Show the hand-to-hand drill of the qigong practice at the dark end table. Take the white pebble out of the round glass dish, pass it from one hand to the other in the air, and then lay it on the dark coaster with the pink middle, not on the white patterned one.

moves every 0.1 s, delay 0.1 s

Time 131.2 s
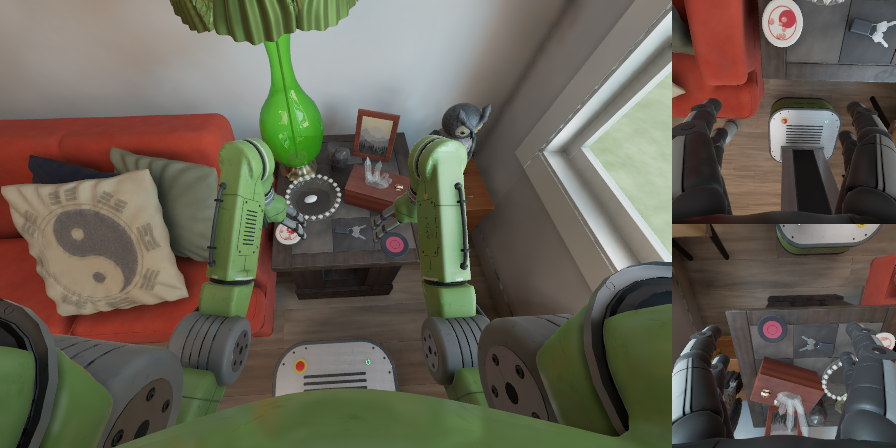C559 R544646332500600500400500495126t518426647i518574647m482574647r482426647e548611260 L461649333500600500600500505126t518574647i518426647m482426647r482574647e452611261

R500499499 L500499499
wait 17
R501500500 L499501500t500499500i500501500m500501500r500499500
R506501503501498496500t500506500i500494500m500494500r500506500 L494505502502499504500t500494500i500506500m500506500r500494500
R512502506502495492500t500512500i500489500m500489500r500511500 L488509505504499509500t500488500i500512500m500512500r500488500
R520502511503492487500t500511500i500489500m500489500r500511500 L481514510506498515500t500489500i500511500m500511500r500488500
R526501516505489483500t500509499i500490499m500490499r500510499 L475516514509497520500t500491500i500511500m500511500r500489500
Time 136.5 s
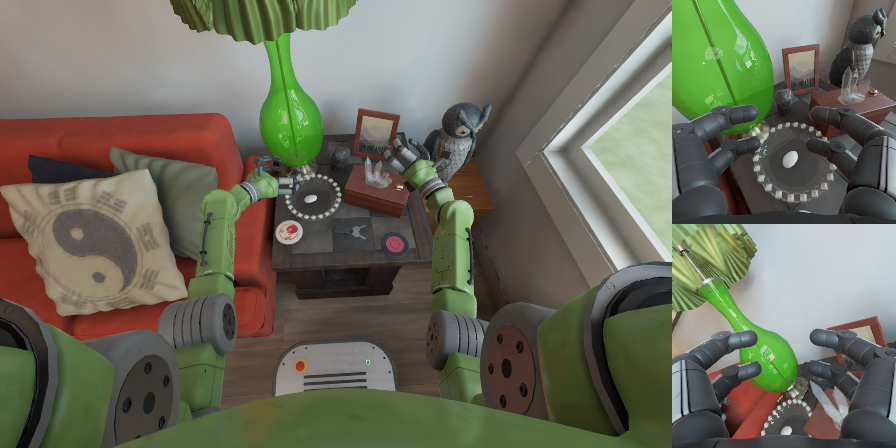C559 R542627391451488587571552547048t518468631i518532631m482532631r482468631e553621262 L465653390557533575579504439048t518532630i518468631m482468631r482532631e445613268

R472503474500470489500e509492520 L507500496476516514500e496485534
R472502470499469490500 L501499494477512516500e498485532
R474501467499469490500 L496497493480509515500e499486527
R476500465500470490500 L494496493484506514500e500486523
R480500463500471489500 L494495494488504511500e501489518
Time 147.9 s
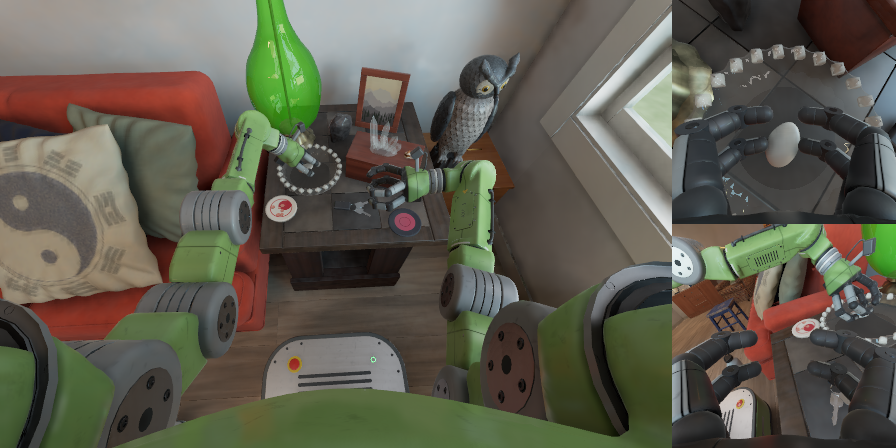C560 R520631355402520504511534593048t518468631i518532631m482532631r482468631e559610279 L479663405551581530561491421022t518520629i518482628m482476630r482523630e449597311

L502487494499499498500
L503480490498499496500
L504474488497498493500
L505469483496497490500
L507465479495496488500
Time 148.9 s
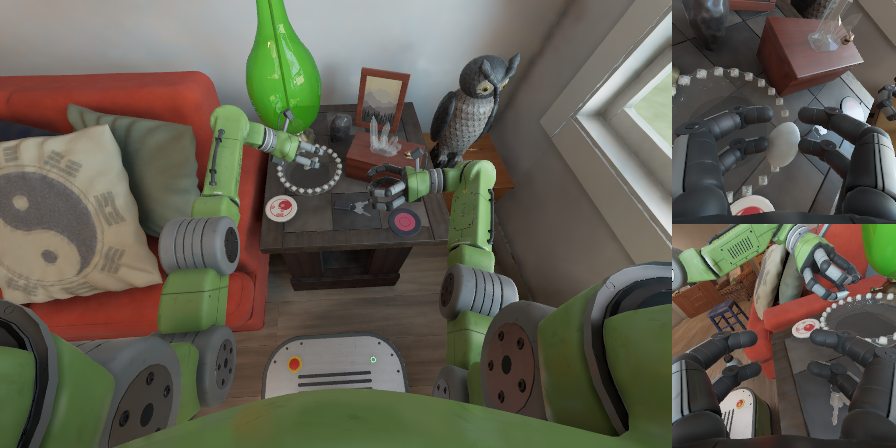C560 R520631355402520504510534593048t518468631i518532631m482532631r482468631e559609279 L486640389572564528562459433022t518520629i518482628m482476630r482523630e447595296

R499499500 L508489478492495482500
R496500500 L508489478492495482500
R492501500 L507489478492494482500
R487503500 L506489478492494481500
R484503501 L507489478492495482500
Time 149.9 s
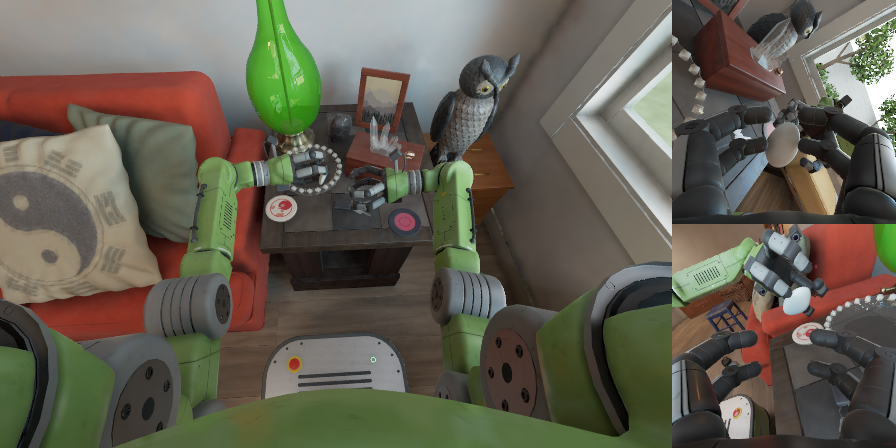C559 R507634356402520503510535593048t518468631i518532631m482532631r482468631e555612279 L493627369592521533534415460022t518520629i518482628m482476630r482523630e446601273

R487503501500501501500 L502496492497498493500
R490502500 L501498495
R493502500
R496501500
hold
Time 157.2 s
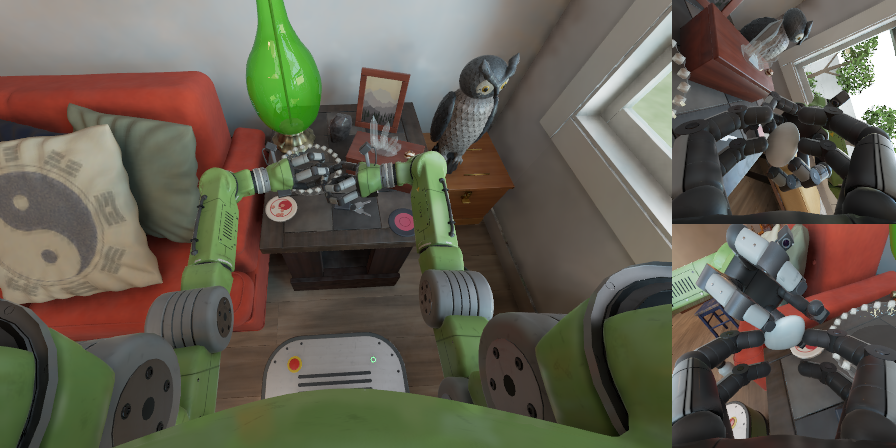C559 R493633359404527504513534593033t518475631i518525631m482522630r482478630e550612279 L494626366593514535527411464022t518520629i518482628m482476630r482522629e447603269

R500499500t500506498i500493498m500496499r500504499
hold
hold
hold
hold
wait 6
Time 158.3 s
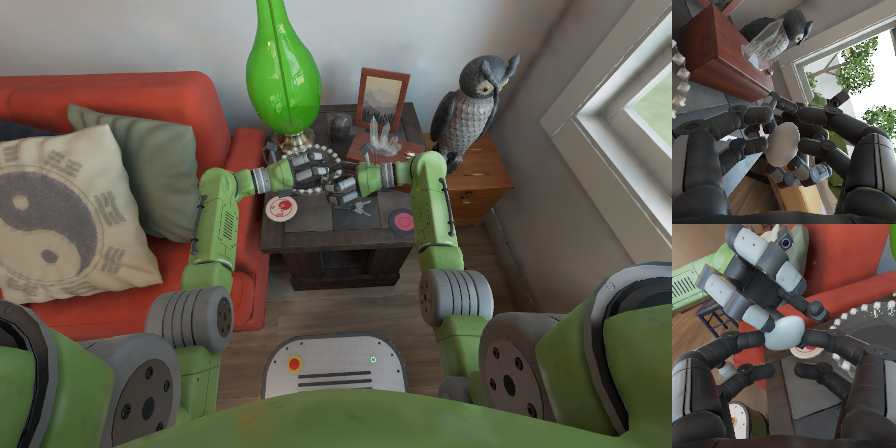C559 R492633359404527504513534593032t518476630i518524630m482518628r482483628e550612279 L494626366593514535527411464022t518520629i518482628m482476630r482522629e447603269

hold
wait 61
Lt500504502i500496502m500501500r500500501
Lt500510505i500488505m500494503r500507504
Lt500513504i500484506m500490504r500512505
Lt500510503i500487504m500489504r500512504
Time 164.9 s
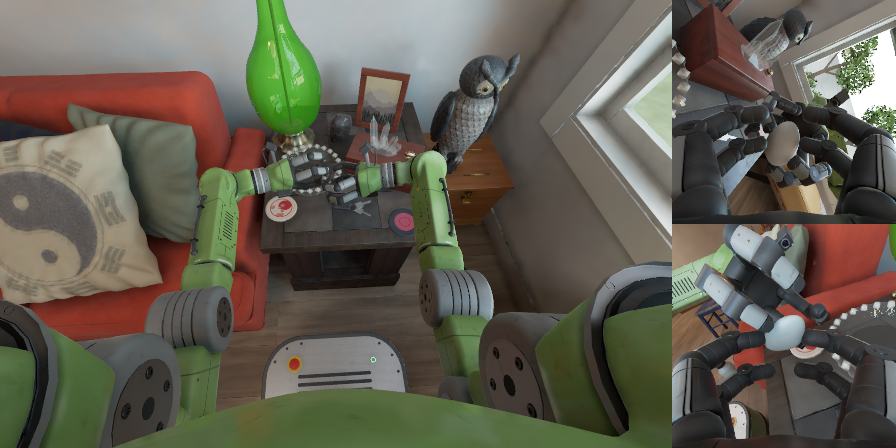C559 R493633359404527504514534593032t518476630i518524630m482518628r482483628e550612279 L494626366593514535527411464036t518527632i518475632m482473632r482526632e447603269

Lt500506502m500493502r500507502
hold
Re500499501 L498499500t500501500e499506500
Re500498501 L495498500e499508501
L488497501
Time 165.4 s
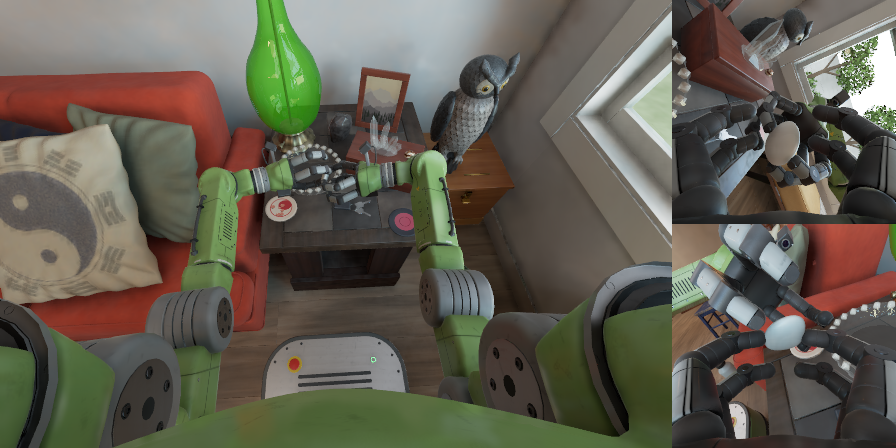C559 R492632359404527504513534593032t518476630i518524631m482518628r482483628e550611280 L493625366593514535527411464053t518535635i518465635m482465635r482535635e447603269

R501499499500500499500 L481496502
R505500498500499497500 L471494503501501501500t500500501
R511500497501498493500 L463490501502501503500
R517502496502497489500 L456486497503502507500
R521503495502496486500 L453484492504503510500
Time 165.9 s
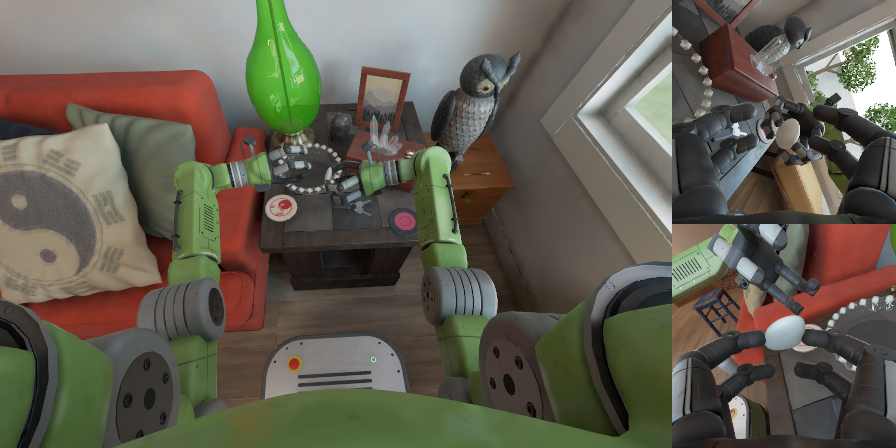C560 R496633358406533503514532594032t518476630i518524631m482518628r482483628e551609279 L479622367592516534529412462054t518535635i518465635m482465635r482535635e443603271

R523506496502495484500 L454482490504504511500
R523508497503494482500 L457483490504504511500
R522510497503494481500 L464485491504504509500
R522510497503494481500 L470488492503503508500
R521511498502494482500 L478490494502503506500
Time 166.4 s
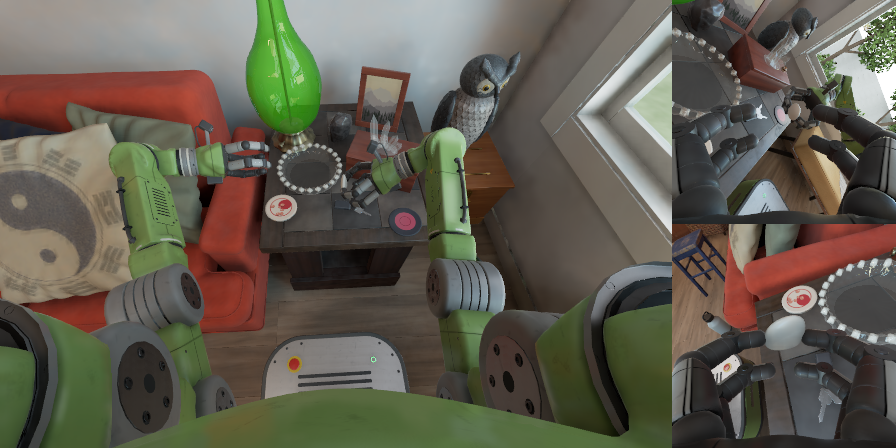C559 R508638357420560497514523596032t518476630i518524631m482518628r482483628e552605281 L458614362590530531541421454054t518535635i518465635m482465635r482535635e436597274

R521511498502494482500 L485493496502502504500
R521511498503495481500 L492496497
R521510498503495481500
R521510497503494482500 L501499499500500501500
R522510498503494482500
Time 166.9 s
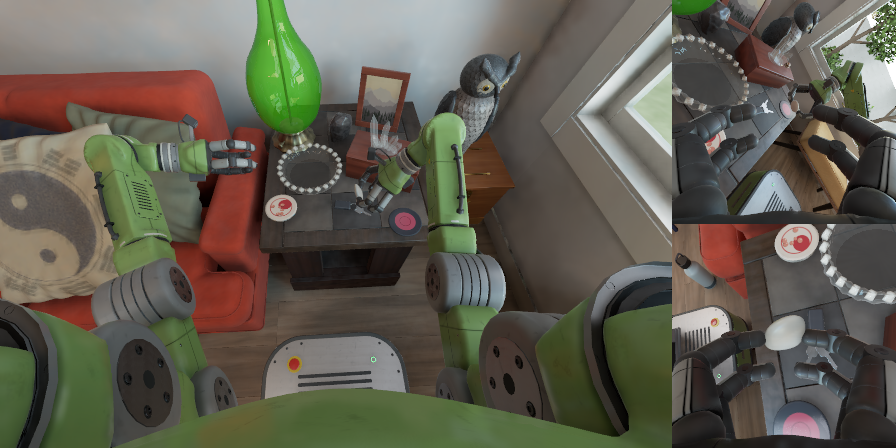C559 R520645356444582494511515598032t518476630i518524631m482518628r482483628e551603283 L452612361589534530544425452054t518535635i518465635m482465635r482535635e433595275

R522511498503495481500
R522510498503495481500 L500499499
R522510498502495482500
R522510498502494482500
R521510498503494481500
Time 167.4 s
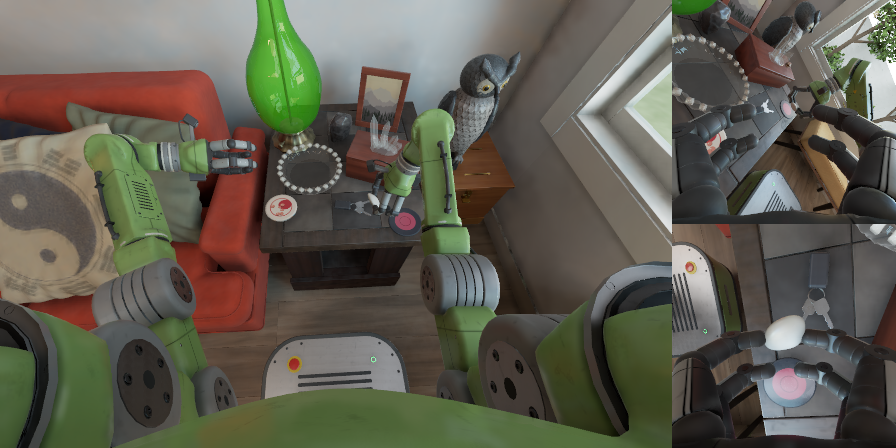C559 R532651355474596494505508600032t518476630i518524631m482518628r482483628e549603283 L452612361589534530545425452054t518535635i518465635m482465635r482535635e433595275

R522509498503495481500
R522509499503495482500
R522509499503495482500
R521509498503494482500
R521509498503494482500
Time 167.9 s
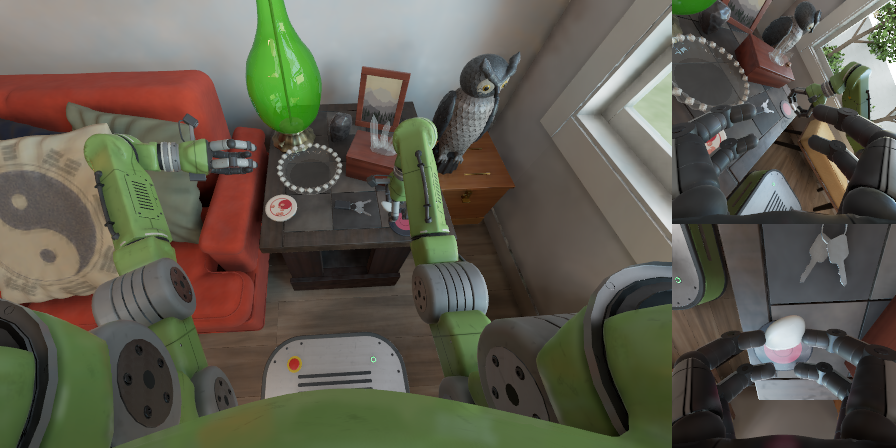C559 R544656355507600498496502600032t518476630i518524631m482518628r482483628e547608281 L452612361589534530545425452054t518535635i518465635m482465635r482535635e433595275

R521508499503495482500
R520508499503495482500
R517506498503496485500
R514505498502496488500
R511503499502497491500
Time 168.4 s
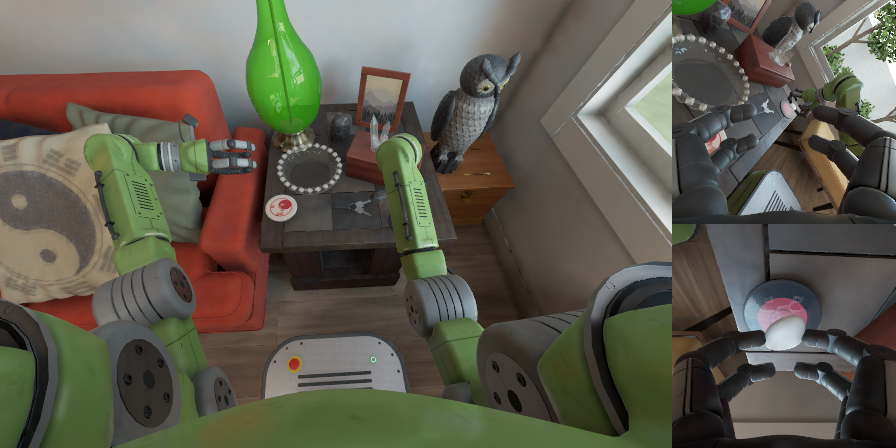C559 R555660355535594504488500599032t518476630i518524631m482518628r482483628e545615277 L452612361589534530545425452054t518535635i518465635m482465635r482535635e433595275

R508503500501498493500
hold
hold
R500499499
hold
R500501499e500496498
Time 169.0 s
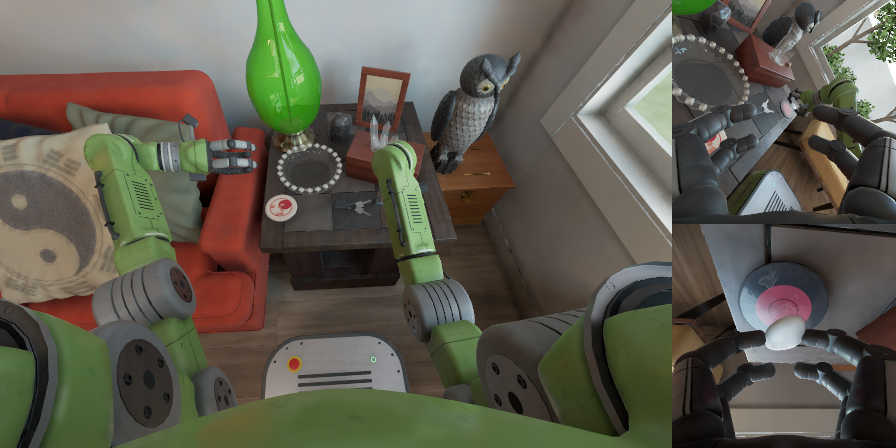C559 R558661355542590506485500599032t518476630i518524631m482518628r482483628e544618276 L452612361589534530545425452054t518535635i518465635m482465635r482535635e433595275

R501506500e500497499
R501511500e500503499 Le500498501
R502513499
R501511500
R501509499
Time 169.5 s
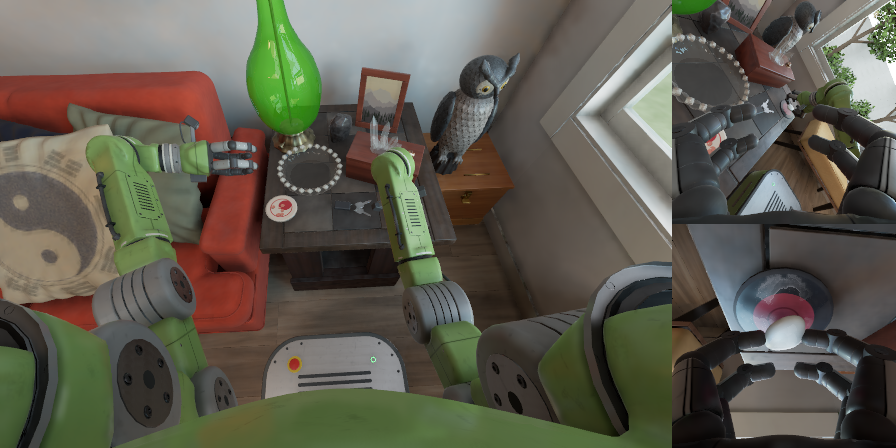C559 R559666355542590506485500599032t518476630i518524631m482518628r482483628e545619276 L452613361589534530545425452054t518535635i518465635m482465635r482535635e433595275

R501508499
R501506499
R500504500
hold
hold
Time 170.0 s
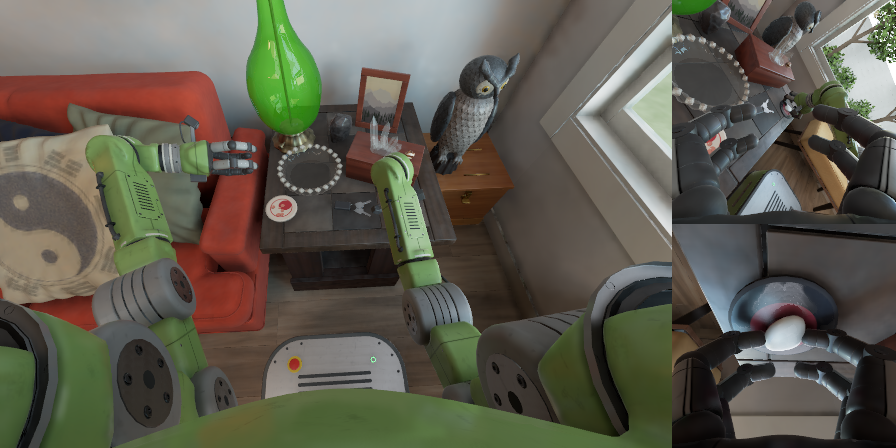C559 R559670355542590506485500599032t518477630i518524630m482518628r482483628e545621275 L452613361589534530545425452054t518535635i518465635m482465635r482535635e433595275

Rt500505498i500494499
Rt500502499i500497499
R501500499t500499500i500499500
R501499499t500499500i500501500m500501500r500499500
Rt500498500i500502500m500502500r500498500
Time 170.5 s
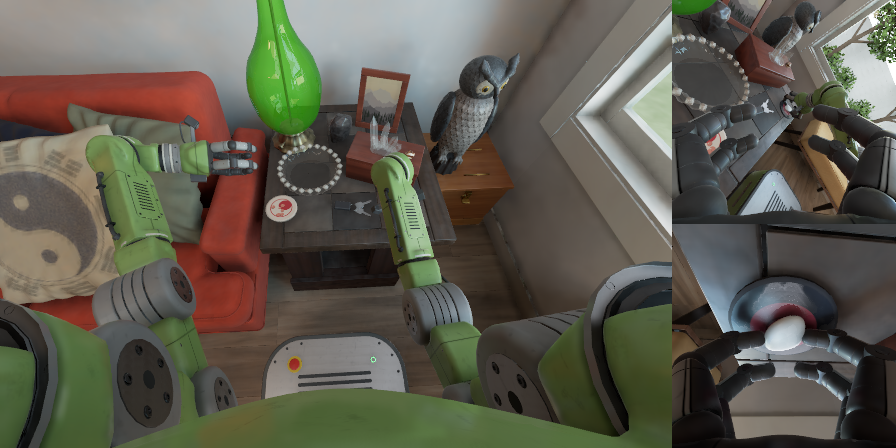C559 R559670355542590506485500599033t518475630i518525631m482518628r482483628e545621275 L452613361589534530545425452054t518535635i518465635m482465635r482535635e433595275

R500498499t500498500i500502500m500503500r500497500
R500496499t500497500i500503500m500504500r500496500
R500489500t500493502i500508503m500512503r500488503
R501481499t500490508i500512509m500516510r500483510
R506470496t500492507i500509507m500514509
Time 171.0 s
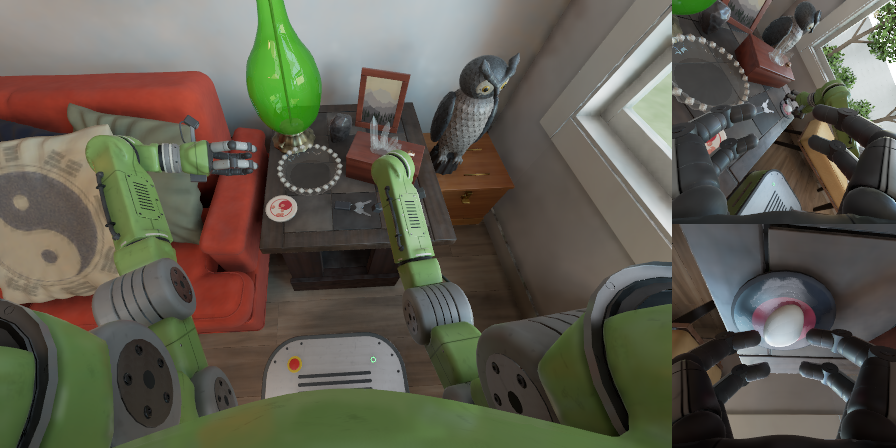C559 R559667355542590506485500599045t518469632i518531633m482526630r482475630e545620275 L452613361589534530545425452054t518535635i518465635m482465635r482535635e433595275

R513464492r500491506
R523463485
R532467479
R537471476
R537474477
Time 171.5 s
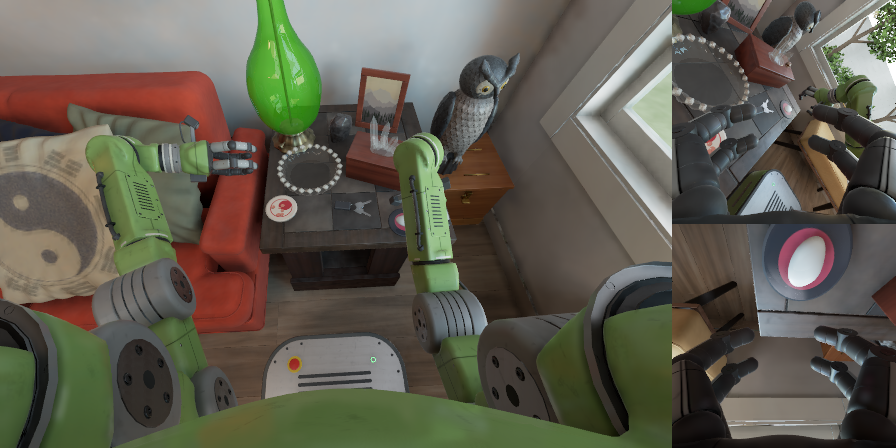C559 R569649348542591507485500599058t518464638i518538638m482537638r482463638e547615271 L452613361589534530545425452054t518535635i518465635m482465635r482535635e433595275

R532478480t500499501
R527482483
R521486487t500499500
R515490490
hold
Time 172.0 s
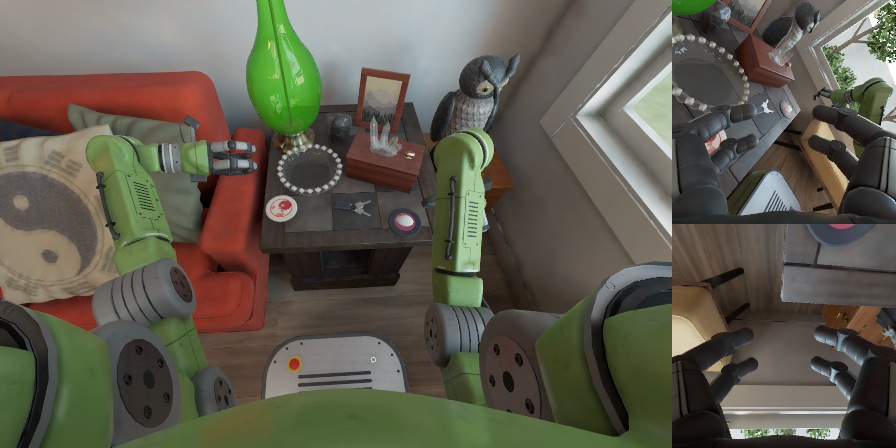C559 R583640340542591506485500599060t518462638i518538638m482537638r482463638e550613265 L452613361589534530545425452054t518535635i518465635m482465635r482535635e433595275

R503498497
hold
hold
hold
R500500500
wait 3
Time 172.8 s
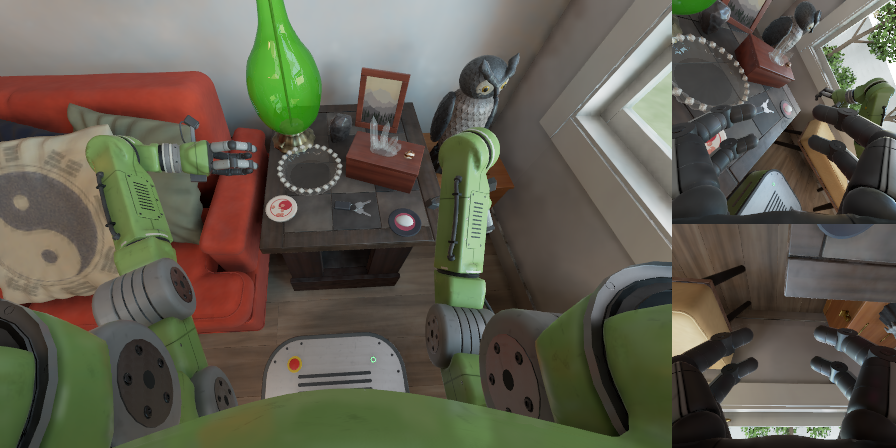C559 R585639339542590506485500599060t518462638i518538638m482537638r482463638e551613264 L452613361589534530545425452054t518535635i518465635m482465635r482535635e433595275

hold
hold
hold
hold
hold
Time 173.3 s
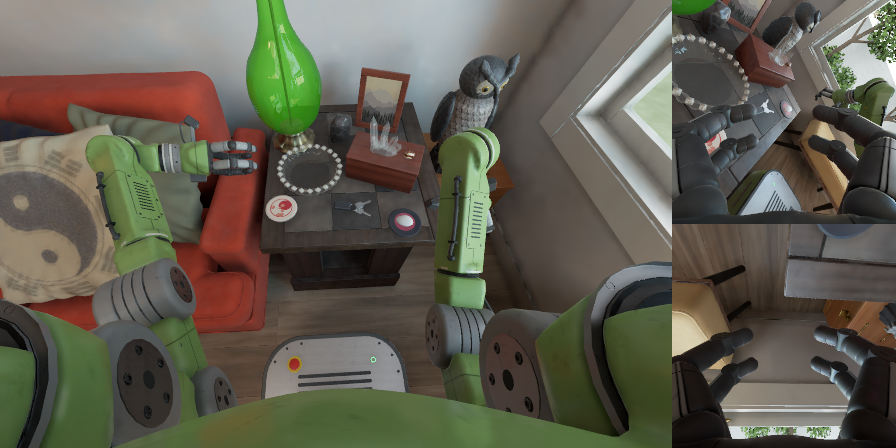C559 R585639339542590506485500599060t518462638i518538638m482537638r482463638e551613264 L452613361589534530545425452054t518535635i518465635m482465635r482535635e433595275

hold
hold
hold
hold
hold
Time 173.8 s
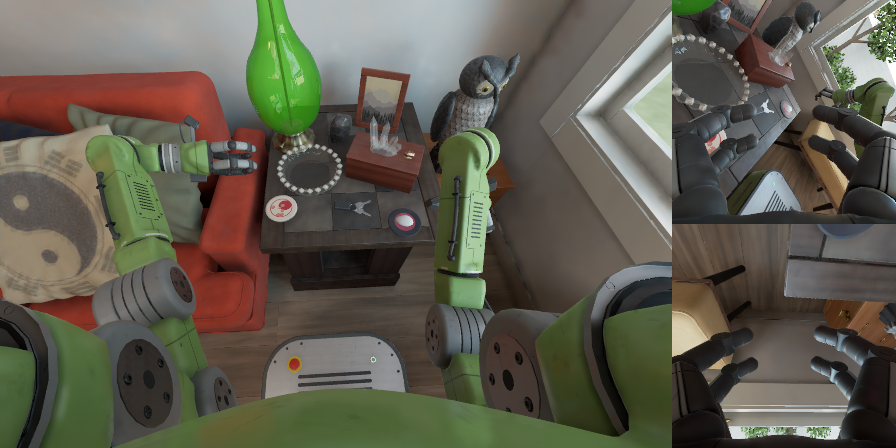C559 R585639339542590506485500599060t518462638i518538638m482537638r482463638e551613264 L452613361589534530545425452054t518535635i518465635m482465635r482535635e433595275

done
